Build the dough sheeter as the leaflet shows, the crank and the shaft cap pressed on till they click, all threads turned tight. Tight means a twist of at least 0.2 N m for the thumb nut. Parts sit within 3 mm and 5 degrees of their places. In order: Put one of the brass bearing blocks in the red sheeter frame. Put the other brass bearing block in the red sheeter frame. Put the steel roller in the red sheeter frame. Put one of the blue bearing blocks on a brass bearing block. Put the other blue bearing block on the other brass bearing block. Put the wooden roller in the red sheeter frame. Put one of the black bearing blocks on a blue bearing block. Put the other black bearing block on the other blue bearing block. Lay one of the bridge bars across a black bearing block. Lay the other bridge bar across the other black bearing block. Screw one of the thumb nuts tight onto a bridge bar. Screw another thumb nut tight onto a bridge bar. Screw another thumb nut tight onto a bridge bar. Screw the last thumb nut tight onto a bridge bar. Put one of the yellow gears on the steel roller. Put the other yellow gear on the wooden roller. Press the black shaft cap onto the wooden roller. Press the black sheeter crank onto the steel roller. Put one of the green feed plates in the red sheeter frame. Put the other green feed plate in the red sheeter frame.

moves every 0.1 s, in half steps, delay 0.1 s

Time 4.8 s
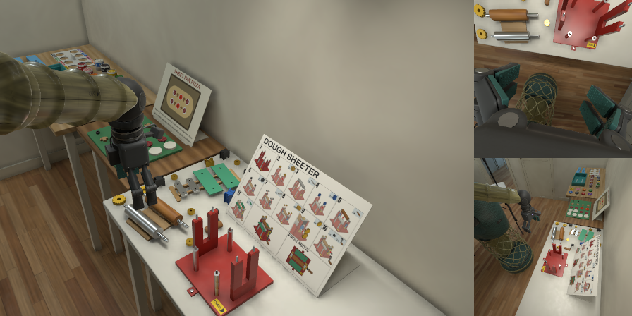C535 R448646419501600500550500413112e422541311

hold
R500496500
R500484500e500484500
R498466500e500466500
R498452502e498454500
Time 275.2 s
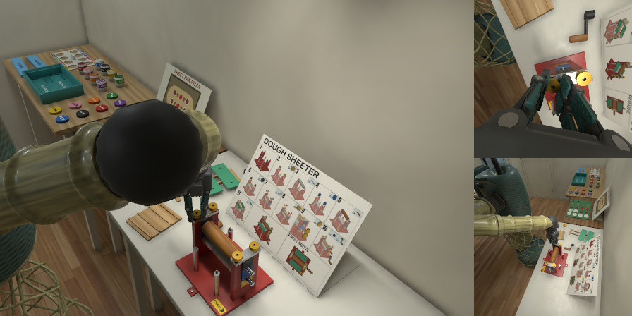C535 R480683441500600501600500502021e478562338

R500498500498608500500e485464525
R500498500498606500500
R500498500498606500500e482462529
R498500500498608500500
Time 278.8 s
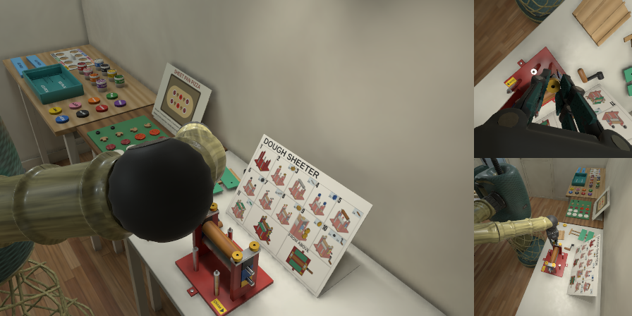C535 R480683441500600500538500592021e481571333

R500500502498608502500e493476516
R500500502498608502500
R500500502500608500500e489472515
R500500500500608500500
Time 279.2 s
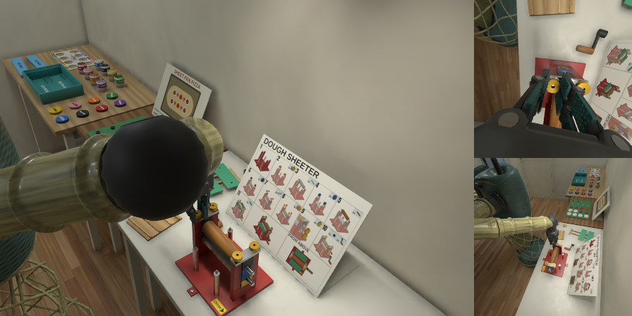C535 R480683441500600500593500537021e479566336

R500500500498608500500e489470519
R500500502498608500500
R500500502500608500500e487466523
R500500502500606500500
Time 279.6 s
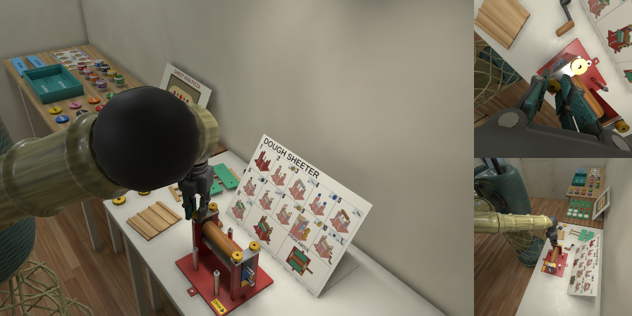C535 R480683441500600500591500459021e477559341

R500500502498608500500e485464527
R500500502498608500500
R500500500500610500500e478458535
R500500500500612500500
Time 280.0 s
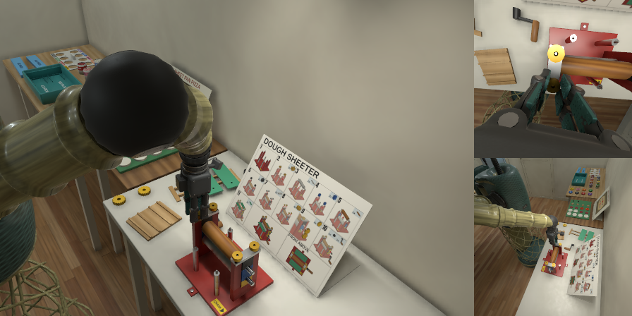C535 R480683441500600500535500406021e473551346

R498500500498612500500e472452547
R500500502498596500500
R500500500498552500500
R500500500500516500500
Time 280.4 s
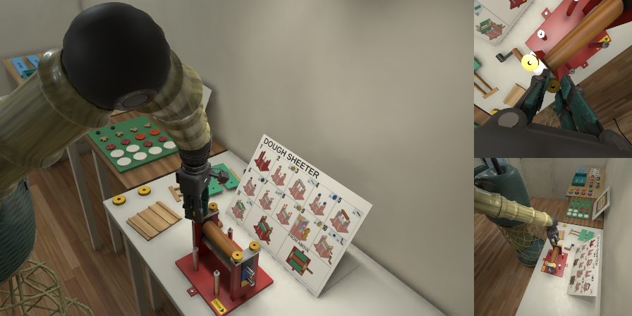C535 R480683441500600500458501409021e467542355

hold
hold
R500500500500454500510e517526475
R500500502500406500508
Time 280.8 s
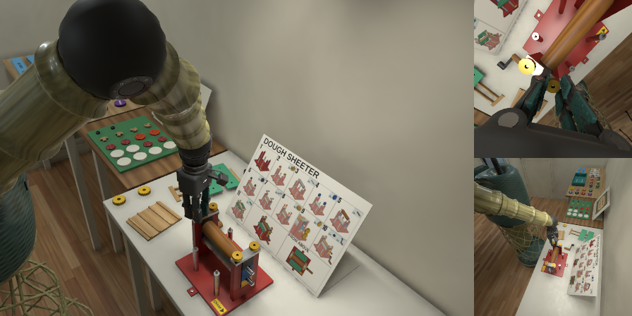C535 R480683441500600500452501413021e467541357

R500500500500388500500e531552452
R500500500500388500500
R498500500500390500500e524548459
R498498502500390500500
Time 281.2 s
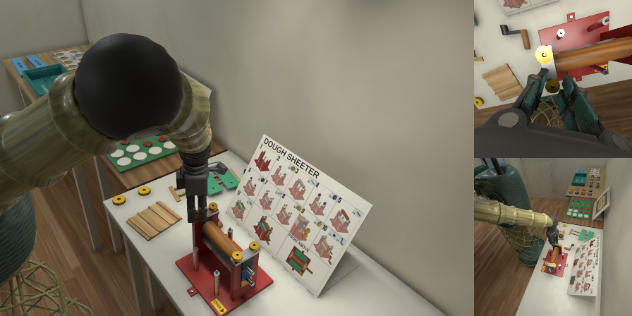C535 R480683441500600500524500403029e472550348

R500500500500392500500e520542469
R500500502502392500500
R500502500502392500500e515536475
R500500500500394500500e515534477
